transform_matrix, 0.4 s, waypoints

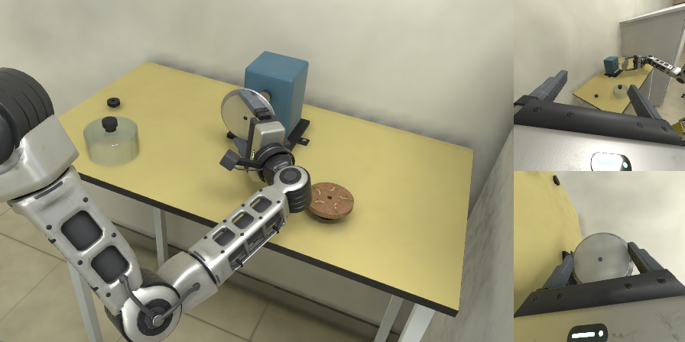R 407 -458 966, 87 49 4, -2 -6 100, 98. L 347 189 1221, 40 -91 -7, -84 -33 -43, 110. Camera -350 -518 1436, 79 3 -61, 9 -99 7
right matrix: -0.489 -0.017 0.872 0.407 0.871 -0.057 0.487 -0.458 0.041 0.998 0.042 0.966; gripper: 0.098
left matrix: -0.374 -0.837 0.399 0.347 -0.232 -0.331 -0.914 0.189 0.898 -0.434 -0.070 1.221; gripper: 0.110

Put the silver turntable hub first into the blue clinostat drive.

right matrix: -0.489 -0.019 0.872 0.411 0.871 -0.057 0.487 -0.460 0.040 0.998 0.045 0.966; gripper: 0.088
left matrix: -0.374 -0.837 0.400 0.347 -0.232 -0.333 -0.914 0.189 0.898 -0.435 -0.070 1.221
